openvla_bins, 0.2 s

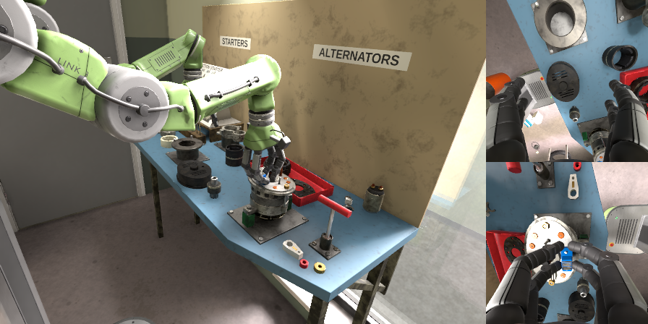R 56 36 721, 8 87 49, -81 34 -47, 4, tips 18 -11 145, 18 9 144, -18 15 147, -18 -16 146. L -171 -139 979, -4 90 43, 96 -8 25, 126, tips 18 73 147, 18 -74 147, -18 -74 147, -18 74 147. Base. Camera 500, 4 -90 -43

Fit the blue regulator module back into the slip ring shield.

127 130 129 134 132 121 0 128 135 125 128 118 124 128 119 124 128 137 124 128 128 128 128 128 128 255 128 128 128 128 128 128 128 128 128 128 128 128 128 128 128
